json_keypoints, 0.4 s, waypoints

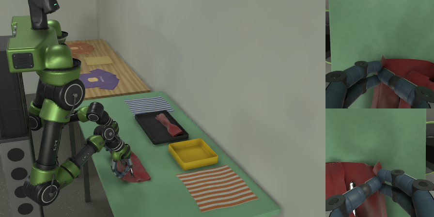R 311 -115 46, 0 0 -100, -100 3 0, 0, tips 0 -6 143, 12 5 144, -12 5 144. L 308 117 46, 0 0 -100, 100 8 0, 0, tips 0 6 142, 12 -6 144, -12 -6 144. Base. Camera 18 -1424 1014, 31 85 -43, 94 -33 3
{"right": {"points": [311.3, -115.2, 165.7, 321.1, -115.7, 45.7, 301.1, -115.2, 45.8], "thumb": [0.0, -5.6, 142.6], "index": [11.5, 5.2, 144.2], "middle": [-11.5, 5.0, 144.5]}, "left": {"points": [308.5, 117.5, 165.7, 318.1, 118.1, 45.6, 298.2, 116.4, 45.7], "thumb": [0.0, 5.7, 142.3], "index": [11.5, -5.9, 144.1], "middle": [-11.5, -5.7, 144.1]}, "base": [0.0, 0.0, 0.000]}

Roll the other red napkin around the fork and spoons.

{"right": {"points": [332.1, -114.8, 195.5, 342.1, -115.2, 75.5, 322.1, -114.8, 75.5], "thumb": [0.0, 4.3, 137.7], "index": [11.5, -1.3, 141.9], "middle": [-11.5, -2.6, 141.3]}, "left": {"points": [330.5, 117.6, 194.7, 339.5, 118.6, 74.6, 319.5, 116.9, 74.8], "thumb": [0.0, -3.0, 138.0], "index": [11.5, 0.9, 141.2], "middle": [-11.5, 1.2, 141.2]}, "base": [-0.1, 0.1, 0.000]}
